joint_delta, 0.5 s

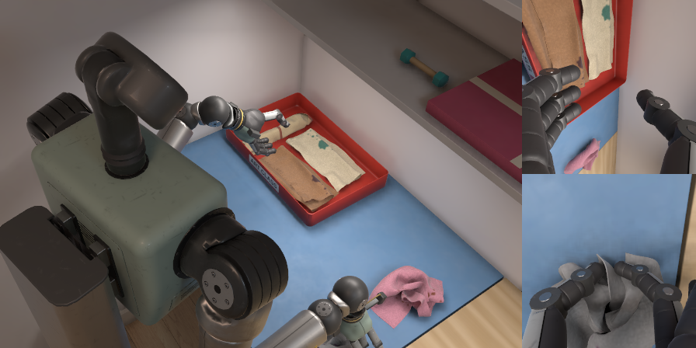R joints -18 -1 7 114 -1 -86 95, 389 -282 21, 16 -4 -99, -19 -98 0, 10, tips 0 -14 145, 23 93 137, 0 13 147, -23 93 137. L joints 10 2 14 108 -58 -61 -150, 635 200 218, 71 -26 -65, 61 -22 76, 59, tips 0 39 145, 23 -37 147, 0 -38 147, -23 -38 147. Torso joints 870. Base. Camera -284 -606 1349, 50 47 -73, 69 -73 1

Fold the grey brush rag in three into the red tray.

R499501498500501501501490t500507499i500500500m500487494r500499500 L500500500500500500500501t500501500i500500500m500499500r500500500 B500500500
